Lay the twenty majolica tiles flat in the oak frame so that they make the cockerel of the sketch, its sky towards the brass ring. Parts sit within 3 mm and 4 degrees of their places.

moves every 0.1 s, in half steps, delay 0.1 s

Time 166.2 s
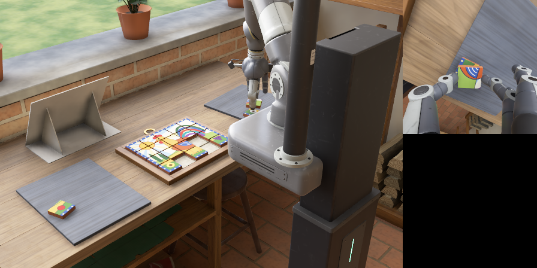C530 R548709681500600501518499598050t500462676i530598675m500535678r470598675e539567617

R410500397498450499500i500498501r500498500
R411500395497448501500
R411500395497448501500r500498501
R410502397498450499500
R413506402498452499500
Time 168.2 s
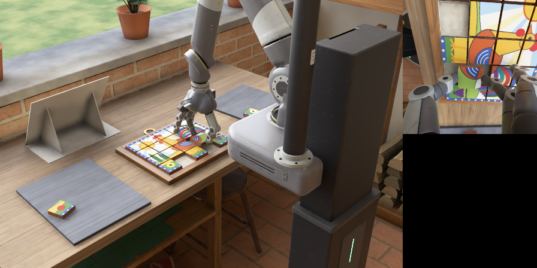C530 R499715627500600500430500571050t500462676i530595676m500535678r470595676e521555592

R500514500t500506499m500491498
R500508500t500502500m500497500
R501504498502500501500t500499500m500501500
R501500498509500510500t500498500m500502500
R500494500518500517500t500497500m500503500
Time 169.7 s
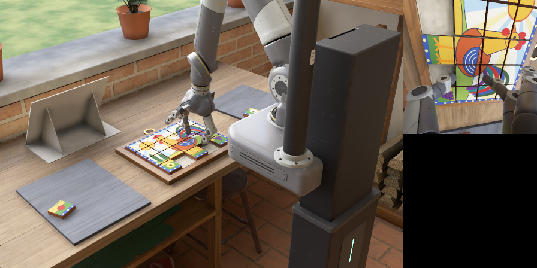C530 R495716631490599510431486571059t500457676i530614666m500540678r470613666e523555595

R501490498t500501500
R503478497t500499500m500502500
R508472503497504497500i500503498r500503498
R513474511492510493500i500506495r500507495
R528482531490522492500i500507494r500508494e494498492
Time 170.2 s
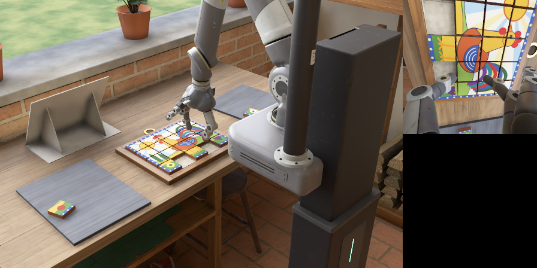C530 R496711631492599509432488572061t500457676i530617664m500541678r470616664e525553592

R546488550490536492500r500507495e494506506
R566494567490550492500i500506494r500504496e502512526
R580498580489560494500r500502498e508518539
R584500582492564497500i500506494r500502498e513520542
R585500584498564499500r500505496
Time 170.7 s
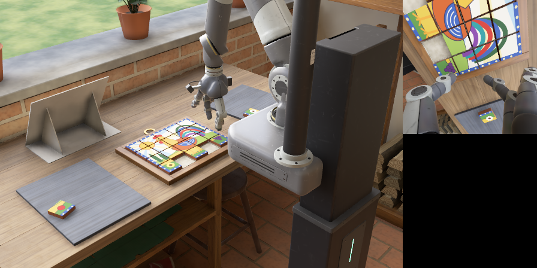C530 R513709648500600500469500595061t500457676i530619662m500541678r470621660e525555596

R586500582501564498500
R586502582503564499500r500503497
R582504581503562499500
R580508576500558500500
R568510566502550501500
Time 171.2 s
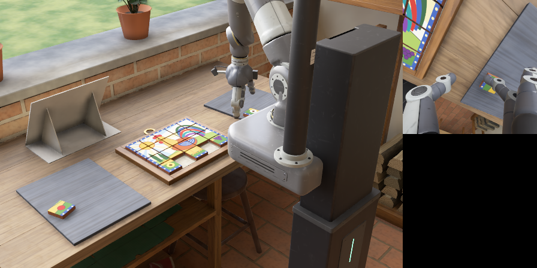C530 R537709670500600500530500595061t500457676i530619662m500541678r470625657e530562608

R555512555503542499500
R540510539503530499500
R526508528502520501500
R516504516502512501500
R508502507
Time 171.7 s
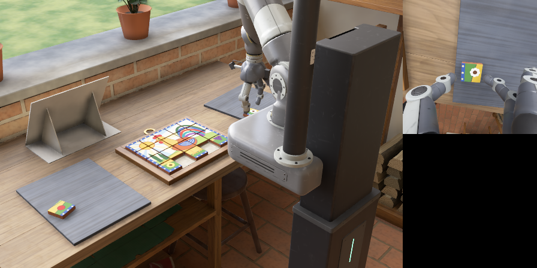C530 R549712682500600500559500581061t500457676i530619662m500541678r470625656e532570617

hold
R500500500500500500500
hold
hold
R498514499
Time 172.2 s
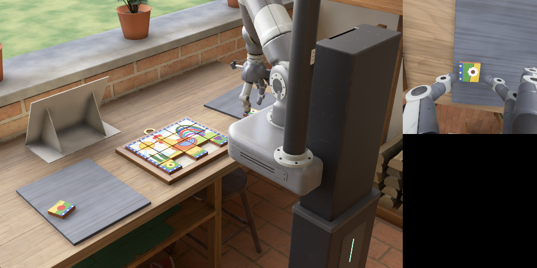C530 R549712683500600500560500580061t500457676i530619662m500541678r470625656e532571618

R498528499
R499530502
R500524500t500504500m500496500
R500516500t500505500m500495500
R500508500t500505500m500495500
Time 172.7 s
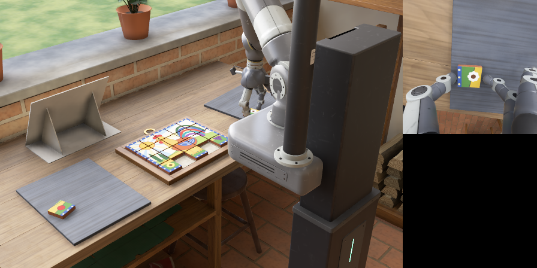C530 R549719683500600500559500580058t500458676i530619662m500540678r470625656e532574621

Rt500505500m500495500
R499502497t500499500m500495500
Rm500499500
Rt500503499i500505495m500495499r500498502
R498500499t500507499i500502498m500490498r500493506
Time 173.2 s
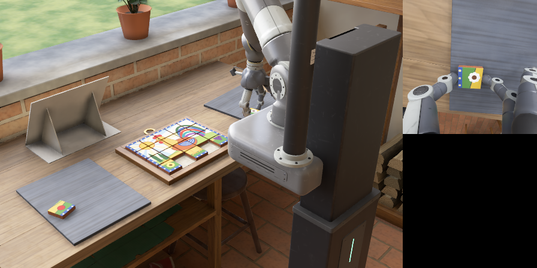C530 R549719683500600501560499580054t500460676i530619662m500537678r470625657e532575621

R501490498t500509498i500498502m500487497r500493506
R501478498i500495504r500492506
R496464494500498500500t500509498i500494504m500488497r500492506
R490456486500494500500i500494504r500492506
R476462464500484500500t500508499i500494504r500492505
